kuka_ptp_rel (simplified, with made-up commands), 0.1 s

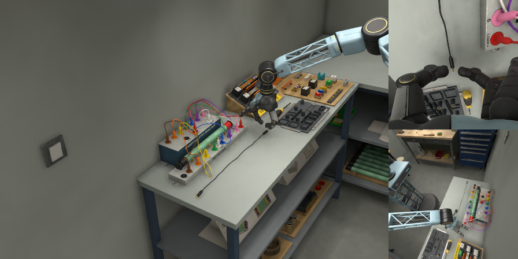R joints 56 76 64 86 105 -65 -135, 785 -265 49, 5 -3 -100, 93 -36 5, 19, tips 0 -22 158, 30 125 157, 0 20 160, -30 123 158. Torso joints 605. Base. Camera 131 1331 1099, 47 -71 -52, -86 -51 -7

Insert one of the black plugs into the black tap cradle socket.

PTP_REL {A1 -0.14, A2 0.40, A3 -0.33, A4 -0.07, A5 -0.33, A6 0.34, A7 0.14}
GRIP(18.4)
